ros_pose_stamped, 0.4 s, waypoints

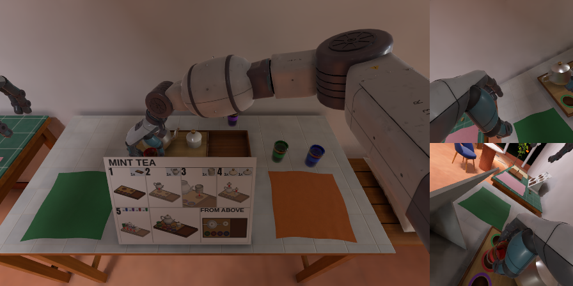R 600 230 125, 0 -12 -99, 1 99 -12, 46, tips 21 24 153, 30 89 154, 6 92 154. L 557 537 343, -1 -1 -100, -99 -13 1, 70, tips 22 -13 154, 30 -103 154, 6 -103 154. Base. Head 0 49. Camera 135 0 724, 66 0 -75, 0 -100 0
right_pose: {position: {x: 0.5997, y: 0.2303, z: 0.1247}, orientation: {x: -0.005, y: -0.998, z: 0.061, w: 0.002}}
right_gripper: {position: 0.0458}
right_thumb: {thumb_x: 0.0212, thumb_y: 0.0242, thumb_z: 0.1530}
right_index: {index_x: 0.0300, index_y: 0.0890, index_z: 0.1545}
right_middle: {middle_x: 0.0055, middle_y: 0.0917, middle_z: 0.1541}
left_pose: {position: {x: 0.5570, y: 0.5371, z: 0.3431}, orientation: {x: 0.751, y: -0.660, z: -0.002, w: 0.005}}
left_gripper: {position: 0.0702}
left_thumb: {thumb_x: 0.0216, thumb_y: -0.0126, thumb_z: 0.1535}
left_index: {index_x: 0.0295, index_y: -0.1029, index_z: 0.1542}
left_middle: {middle_x: 0.0061, middle_y: -0.1035, middle_z: 0.1544}
base: {forward: 0.0000, left: 0.0000, turn_left: 0.000}
head: {pan: -0.001, tilt: 0.849}

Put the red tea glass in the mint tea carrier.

right_pose: {position: {x: 0.6003, y: 0.2264, z: 0.1226}, orientation: {x: -0.001, y: -0.998, z: 0.061, w: -0.003}}
right_gripper: {position: 0.0313}
right_thumb: {thumb_x: 0.0220, thumb_y: 0.0461, thumb_z: 0.1482}
right_index: {index_x: 0.0299, index_y: 0.0755, index_z: 0.1514}
right_middle: {middle_x: 0.0058, middle_y: 0.0829, middle_z: 0.1520}
left_pose: {position: {x: 0.5572, y: 0.5369, z: 0.3434}, orientation: {x: 0.751, y: -0.660, z: -0.002, w: 0.005}}
left_thumb: {thumb_x: 0.0216, thumb_y: -0.0122, thumb_z: 0.1535}
left_index: {index_x: 0.0295, index_y: -0.1022, index_z: 0.1542}
left_middle: {middle_x: 0.0061, middle_y: -0.1037, middle_z: 0.1543}
base: {forward: -0.0001, left: 0.0002, turn_left: 0.000}
